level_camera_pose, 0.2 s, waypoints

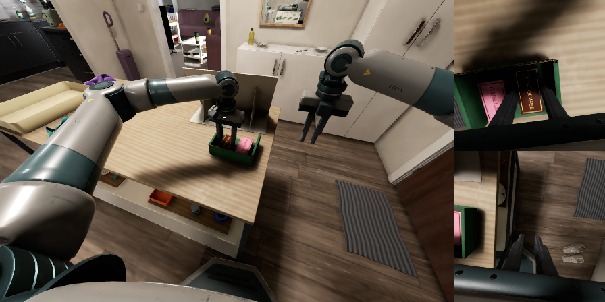R 296 370 415, 4 100 -2, 93 -4 -37, 24. L -2 462 488, 0 100 -1, -93 0 37, 48. Base. Camera 495, 0 72 69, 100 0 0
R574592354504600498593496463024 L500616372500600499407500537048 B500500500

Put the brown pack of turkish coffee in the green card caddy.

R574593354504600498593496463024 L499616372500600500407500537063
